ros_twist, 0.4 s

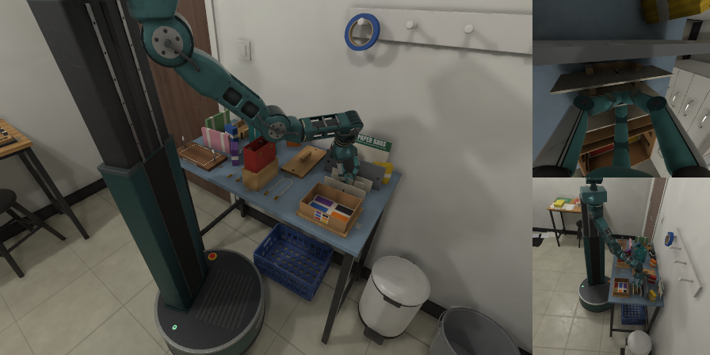R 545 283 61, 31 -12 -94, 59 -75 29, 0, tips 0 -7 151, 6 3 151, -9 5 152. Base. Camera 474 -566 680, -23 76 -61, 96 28 -2

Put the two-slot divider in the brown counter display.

twist: {linear: {x: -0.002, y: -0.007, z: 0.143}, angular: {x: 0.20, y: 0.01, z: -0.29}}
gripper: {position: 0.024}
thumb: {thumb_x: 0.000, thumb_y: 0.000, thumb_z: 0.000}
index: {index_x: 0.000, index_y: 0.000, index_z: 0.000}
middle: {middle_x: 0.000, middle_y: 0.000, middle_z: 0.000}
cmd_vel: {linear: {x: 0.000, y: 0.000}, angular: {z: 0.000}}
